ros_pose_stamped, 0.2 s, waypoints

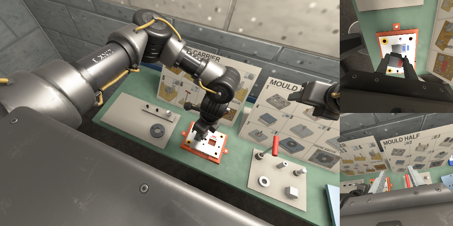R 511 -200 365, 57 3 -82, 6 -100 0, 60. L 436 28 105, 1 2 -100, 95 -32 0, 37. Base. Head 25 58. Camera 113 28 731, 48 22 -85, 42 -91 0
right_pose: {position: {x: 0.5105, y: -0.2005, z: 0.3645}, orientation: {x: -0.953, y: -0.027, z: -0.301, w: 0.007}}
right_gripper: {position: 0.0597}
left_pose: {position: {x: 0.4355, y: 0.0283, z: 0.1052}, orientation: {x: -0.812, y: -0.584, z: -0.009, w: 0.007}}
left_gripper: {position: 0.0370}
base: {forward: 0.0000, left: 0.0000, turn_left: 0.000}
head: {pan: 0.432, tilt: 1.017}

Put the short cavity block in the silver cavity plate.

right_pose: {position: {x: 0.5100, y: -0.1999, z: 0.3644}, orientation: {x: -0.954, y: -0.026, z: -0.297, w: 0.010}}
left_pose: {position: {x: 0.4390, y: -0.0031, z: 0.0952}, orientation: {x: -0.749, y: -0.662, z: -0.008, w: 0.008}}
left_gripper: {position: 0.0241}
base: {forward: 0.0007, left: 0.0000, turn_left: 0.000}
head: {pan: 0.430, tilt: 1.017}
